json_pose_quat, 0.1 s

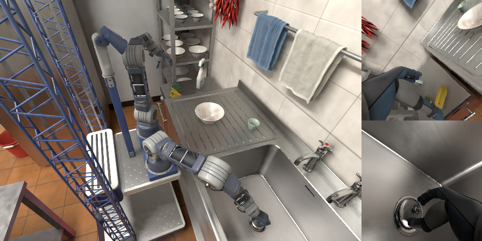R 622 -547 647, 4 -3 -100, 77 -64 5, 41, tips 12 13 104, 21 66 105, 6 67 105, -8 35 50. L 406 420 1119, 0 0 -100, -100 0 0, 81, tips 13 10 103, 18 -89 104, 3 -89 105, -11 -90 102. Camera 111 -768 1725, 24 70 -68, 94 -33 -1
{"right": {"position": [0.622, -0.547, 0.647], "rotation": [0.023, 0.904, 0.426, 0.010], "gripper": 0.041, "thumb": [0.012, 0.013, 0.104], "index": [0.021, 0.066, 0.105], "middle": [0.006, 0.067, 0.105], "ring": [-0.008, 0.035, 0.050]}, "left": {"position": [0.406, 0.420, 1.119], "rotation": [0.001, 0.707, -0.707, -0.001], "gripper": 0.081, "thumb": [0.013, 0.010, 0.103], "index": [0.018, -0.089, 0.104], "middle": [0.003, -0.089, 0.105], "ring": [-0.011, -0.090, 0.102]}}

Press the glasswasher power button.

{"right": {"position": [0.622, -0.548, 0.648], "gripper": 0.042, "thumb": [0.013, 0.011, 0.104], "index": [0.020, 0.066, 0.105], "middle": [0.005, 0.067, 0.105], "ring": [-0.008, 0.035, 0.053]}, "left": {"rotation": [0.001, 0.707, -0.707, 0.000]}}
